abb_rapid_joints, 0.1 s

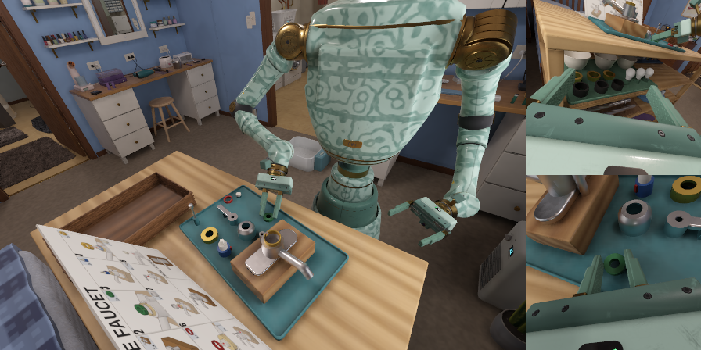R joints 18 46 -61 118 -3 -64 -89, 434 -175 25, 81 14 -57, 17 -99 -1, 33. L joints -32 18 1 91 -58 59 -148, 270 210 -26, 74 -67 -7, -67 -74 6, 110. Torso joints 354. Base. Camera 867 89 567, -67 -42 -61, -47 88 -8
T_ROB_R: MoveAbsJ [17.8,45.8,-60.9,118.4,-3.3,-64.4,-89.3], vmax, fine, tool0;
T_ROB_R: g_MoveTo 32.6;
T_ROB_L: MoveAbsJ [-31.7,18.1,0.7,91.4,-58.1,59.0,-147.8], vmax, fine, tool0;
T_ROB_L: g_MoveTo 110.0;
Set_torso [353.9];
Set_base [0.0,0.0,0.0];

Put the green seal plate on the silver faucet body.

T_ROB_R: MoveAbsJ [18.0,46.2,-60.7,119.5,-2.2,-65.3,-89.6], vmax, fine, tool0;
T_ROB_R: g_MoveTo 30.1;
